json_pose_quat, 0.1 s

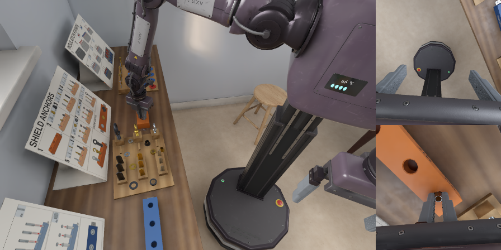R 60 -651 48, 0 0 -100, 0 100 0, 12. L 375 -19 385, 0 0 -100, 0 -100 0, 110. Base. Camera 593 -226 730, -63 -22 -75, -39 92 5
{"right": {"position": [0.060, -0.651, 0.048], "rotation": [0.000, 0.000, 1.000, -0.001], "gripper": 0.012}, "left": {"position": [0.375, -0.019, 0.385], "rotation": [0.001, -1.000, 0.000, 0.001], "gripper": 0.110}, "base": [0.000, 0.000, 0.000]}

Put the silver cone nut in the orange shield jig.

{"right": {"position": [0.060, -0.650, 0.046], "gripper": 0.000}}
